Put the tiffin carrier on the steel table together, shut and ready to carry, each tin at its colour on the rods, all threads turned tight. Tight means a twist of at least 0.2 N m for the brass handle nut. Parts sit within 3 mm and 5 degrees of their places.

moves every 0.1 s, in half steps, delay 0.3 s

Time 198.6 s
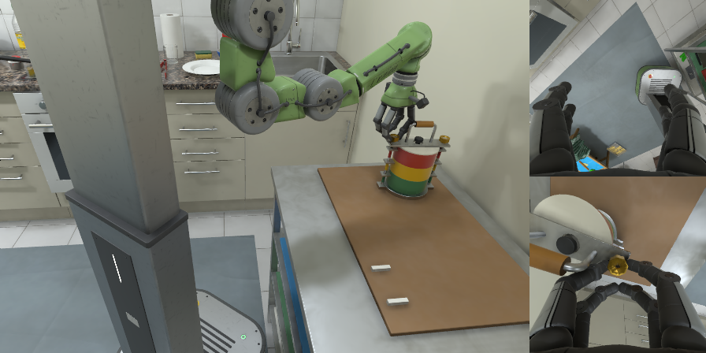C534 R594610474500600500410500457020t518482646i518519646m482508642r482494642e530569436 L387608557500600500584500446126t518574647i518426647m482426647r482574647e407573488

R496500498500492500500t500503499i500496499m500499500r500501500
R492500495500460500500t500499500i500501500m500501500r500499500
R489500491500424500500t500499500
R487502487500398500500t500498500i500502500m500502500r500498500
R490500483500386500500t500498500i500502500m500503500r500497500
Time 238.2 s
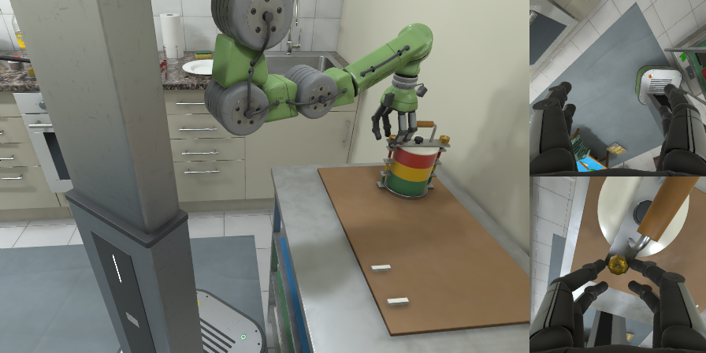C534 R592609468500600500551500414027t519479647i518522647m482521647r482479647e526566431 L387608557500600500584500446126t518574647i518426647m482426647r482574647e407572488

Rt499526487i500463479m500469482r500531482
R498500500500508500500m500478487r500522487
R498500500500516500500t500527487i500463480m500477487r500523487
R498502500500520500500
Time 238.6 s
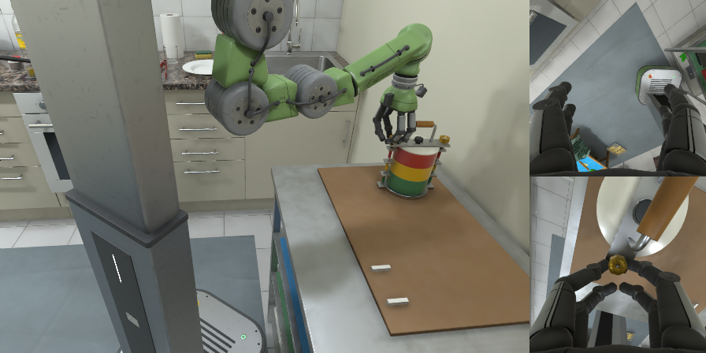C534 R592610468500600500550500413019t518483646i518518646m482505641r482495641e526566432 L387608557500600500584500446126t518574647i518426647m482426647r482574647e407572488

R498502500500520500500
R498504500500518500500
R498504500500520500500
R498504502500522500500
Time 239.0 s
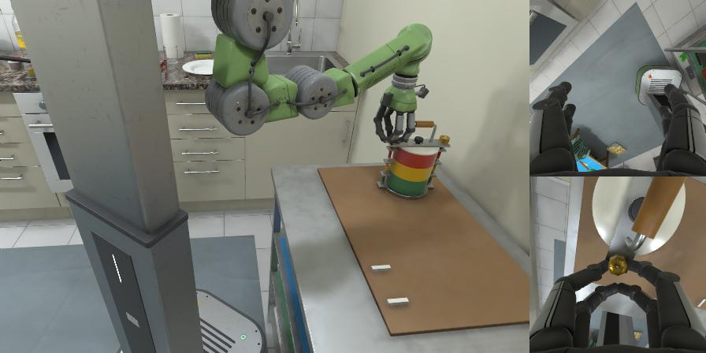C534 R592610468500600500541500409019t518483646i518518646m482505642r482495642e526566432 L387608557500600500584500446126t518574647i518426647m482426647r482574647e407572488

R498504502500526500500
R498504502500528500500
R500502498500496500500
hold
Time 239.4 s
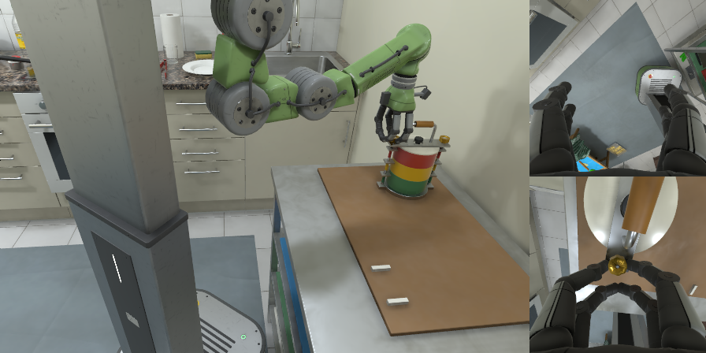C534 R591610469500600500525500403019t518483646i518518646m482505642r482495642e527567432 L387608557500600500584500446126t518574647i518426647m482426647r482574647e407572488

hold
hold
hold
R498498500500524500500
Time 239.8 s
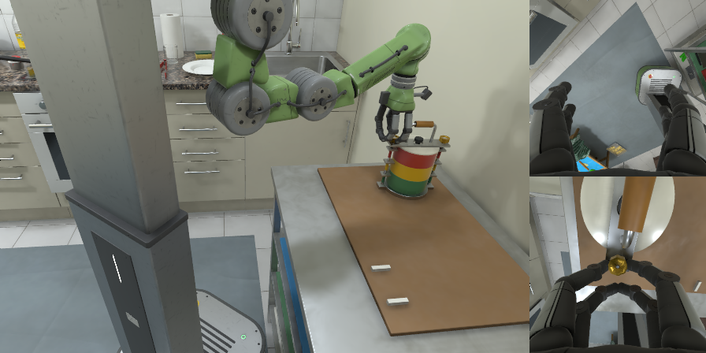C534 R591610469500600500524500403019t518483646i518518646m482505642r482495642e527567432 L387608557500600500584500446126t518574647i518426647m482426647r482574647e407572488

R498496502500550500500
R498496504502560500500
R498498504502558500500
R498498502500538500500
hold
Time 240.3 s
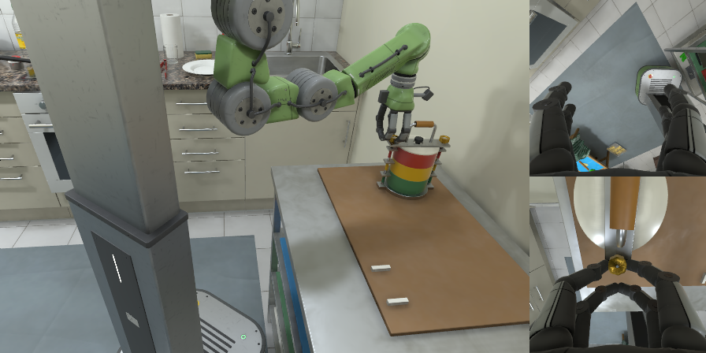C534 R591610470500600500502500400019t518483646i518517646m482505642r482495642e527569433 L387608558500600500584500446126t518574647i518426647m482426647r482574647e407572488

hold
hold
Ri499464480m500477486r500523486
R498498496i499464480
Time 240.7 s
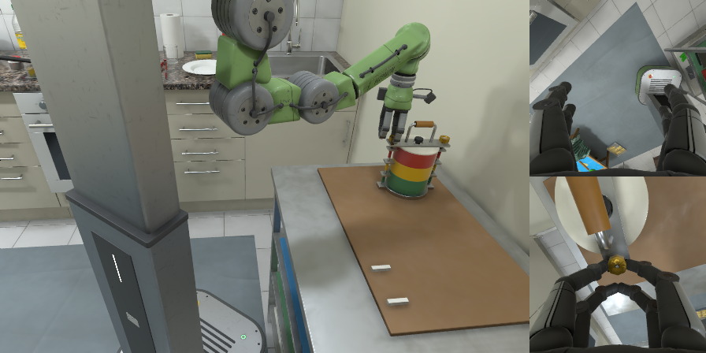C534 R591610471499600500481500402019t518482646i518517646m482505642r482495642e528569433 L387608557500600500584500446126t518574647i518426647m482426647r482574647e407572488

Ri499464480
Ri498464480
R498498498500506500500i498464480
R500498500500526500500i498464480e502496502
R502498504500548498500i498464480
R501498506500560498500i498464480e504492504 Le500500500
R501498506500558500500i498464480
R502498502500538500500i498464480
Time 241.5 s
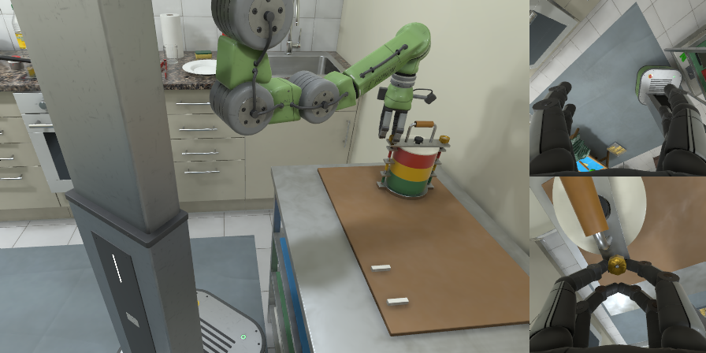C534 R591610471499600500469500405019t518482646i518517646m482505642r482495642e528570434 L387608557500600500584500446126t518574647i518426647m482426647r482574647e407572488

Ri498464480
Ri498464480
Ri498464480
Ri498464480
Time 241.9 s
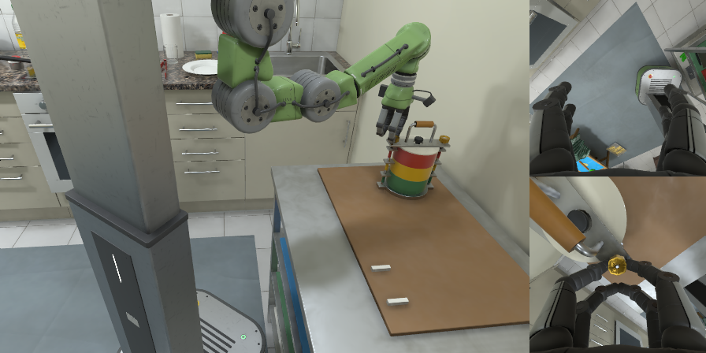C534 R592610473499600500440500420019t518482646i518517646m482505642r482495642e529569434 L387608557500600500584500446126t518574647i518426647m482426647r482574647e407572488

Ri498464480
Rt501527486i498464480
Ri497464480
R498498498500504500500i497464480
R502498500498524500500i497464480
R504498502498544500500i497464480
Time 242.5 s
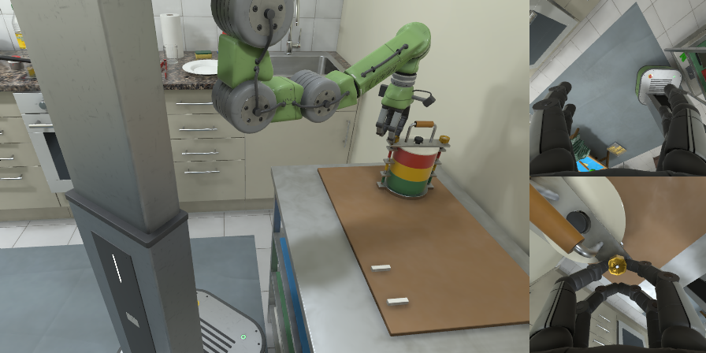C534 R592610473500600500440500420019t518482646i518517646m482505642r482495642e529569434 L387608557500600500584500446126t518574647i518426647m482426647r482574647e407572488

R506498503500554498500i497464480
R506498503500552498500i497464480
R502498500500532500500i497463480
R500498498500512500500i497463480
